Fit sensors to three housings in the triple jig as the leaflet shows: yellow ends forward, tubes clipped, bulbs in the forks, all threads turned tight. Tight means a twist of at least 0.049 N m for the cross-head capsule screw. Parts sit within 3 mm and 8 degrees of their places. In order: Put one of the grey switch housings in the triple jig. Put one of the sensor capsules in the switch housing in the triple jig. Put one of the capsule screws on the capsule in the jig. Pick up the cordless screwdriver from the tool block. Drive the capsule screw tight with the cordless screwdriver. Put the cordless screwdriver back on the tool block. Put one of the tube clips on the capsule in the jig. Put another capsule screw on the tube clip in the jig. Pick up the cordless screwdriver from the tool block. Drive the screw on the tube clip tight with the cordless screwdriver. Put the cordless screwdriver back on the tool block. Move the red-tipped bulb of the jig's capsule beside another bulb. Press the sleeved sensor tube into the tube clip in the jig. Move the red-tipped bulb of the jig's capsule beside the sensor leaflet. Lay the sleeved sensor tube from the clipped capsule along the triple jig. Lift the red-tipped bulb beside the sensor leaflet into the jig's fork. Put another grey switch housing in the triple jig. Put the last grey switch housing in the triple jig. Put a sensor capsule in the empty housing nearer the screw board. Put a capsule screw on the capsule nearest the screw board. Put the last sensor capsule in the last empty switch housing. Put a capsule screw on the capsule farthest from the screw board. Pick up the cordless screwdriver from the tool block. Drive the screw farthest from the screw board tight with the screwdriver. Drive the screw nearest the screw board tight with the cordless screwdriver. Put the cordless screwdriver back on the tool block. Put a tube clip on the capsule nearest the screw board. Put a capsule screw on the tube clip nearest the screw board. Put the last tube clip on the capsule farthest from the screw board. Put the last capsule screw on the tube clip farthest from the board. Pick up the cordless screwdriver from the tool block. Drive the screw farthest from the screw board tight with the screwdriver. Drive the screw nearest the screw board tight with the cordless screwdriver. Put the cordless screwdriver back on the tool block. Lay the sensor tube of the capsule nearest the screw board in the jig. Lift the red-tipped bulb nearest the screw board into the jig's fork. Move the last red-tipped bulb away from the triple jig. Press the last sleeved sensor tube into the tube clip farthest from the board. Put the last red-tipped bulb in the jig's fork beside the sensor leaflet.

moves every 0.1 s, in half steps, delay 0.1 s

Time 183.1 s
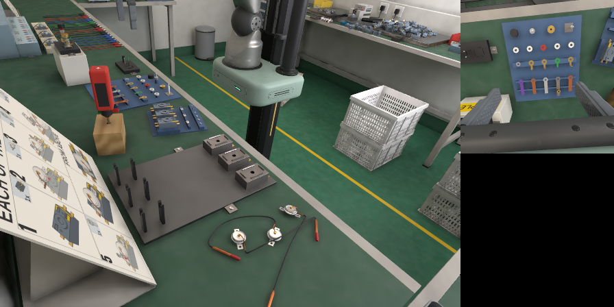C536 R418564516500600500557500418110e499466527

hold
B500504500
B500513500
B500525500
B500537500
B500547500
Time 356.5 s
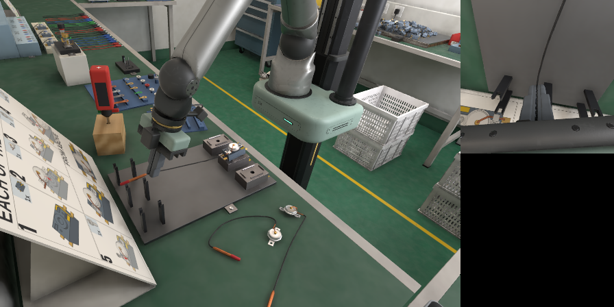C536 R465610375471595489573514434001e530490425

R500504497494486518500
R500504500493486519500
R500502500493486519500
R499502498496488517500
R497502500495492512500
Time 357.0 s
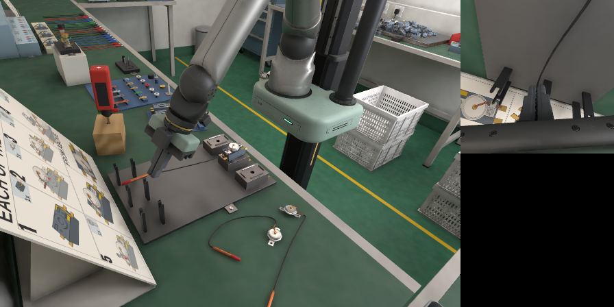C536 R465610375457588478579524443001e536489423

R499502498496496508500
R498502501500500503500
R500500500500506497500
R498500504501512492500
R498500504502516490500
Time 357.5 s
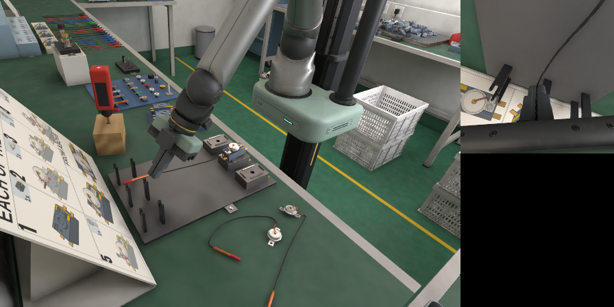C536 R465610375453585475578527444001e539490421

R498500504501518489500
R501500504501518489500
R499500506499518490500
R501500504499518490500
R499500506500520487500
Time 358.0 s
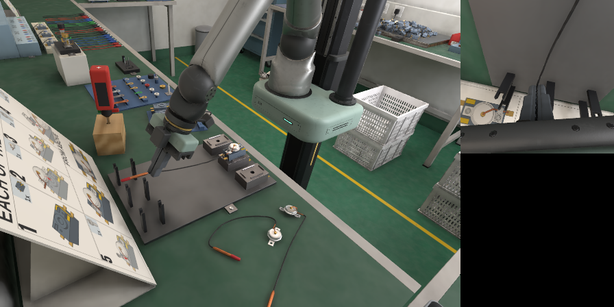C536 R465610377459590483571520432001e537490422

R499500506500520487500
R500500503498518488500
R501500504497518490500
R501500504498518488500
R503508503501514486500
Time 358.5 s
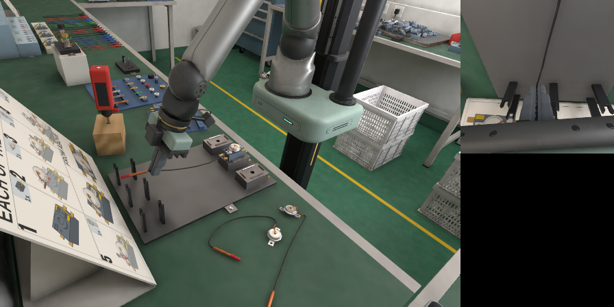C536 R465610378467594489558511420001e534490422

R503520503504508483500
R503530503506504482500
R504534502507502481500
R504532502509500482500
R501526502507500486500
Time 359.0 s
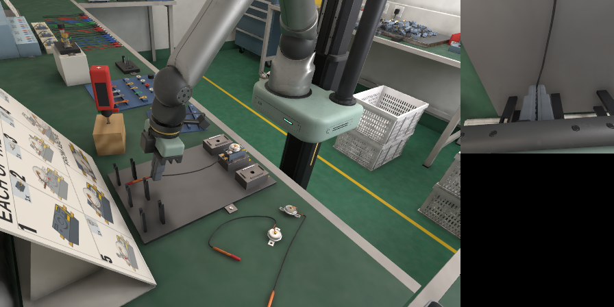C536 R466616379481598496553506416001e527495421

R501514502504500492500
hold
hold
hold
R500500500500500500511
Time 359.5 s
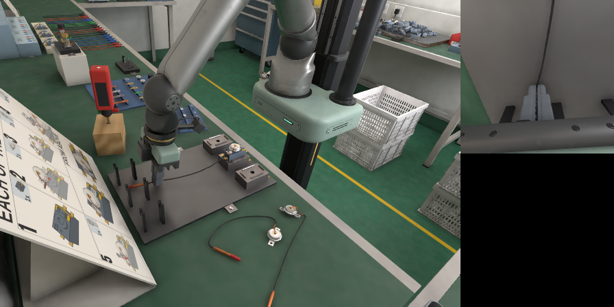C536 R466620379488599499554506416001e523498420

hold
hold
hold
hold
R500496500
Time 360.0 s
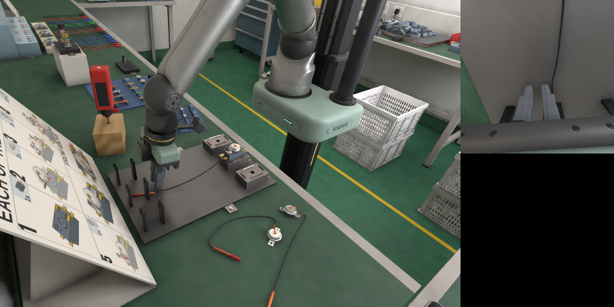C536 R466620379488599499554506416012e523498420

R502490499
R503482500
R503476500
R504464502
R508450506
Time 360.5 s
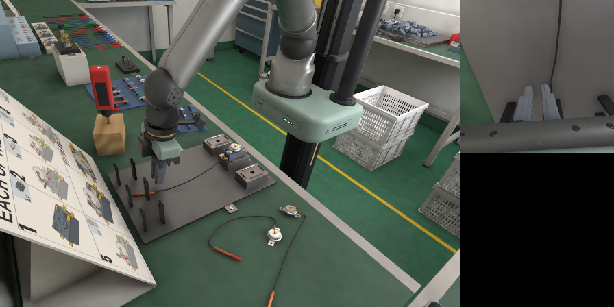C536 R467616379488599499554505416012e525496422

R525436518502498496500
R546428530502498493500
R560430541501498492500
R568436547499498490500
R569440549501496489500
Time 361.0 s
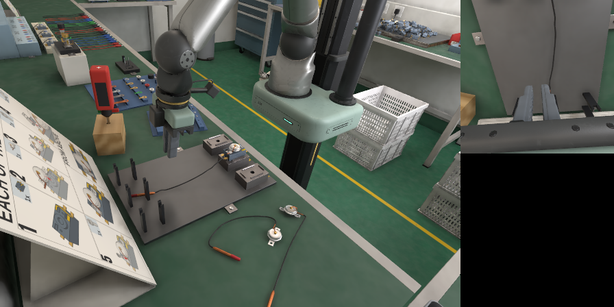C536 R476599385492600499555504417012e532483433

R567442546502496490540
R552454534502498493540
R536470525501500494540
R517486511502500496540
R505496503502500499540
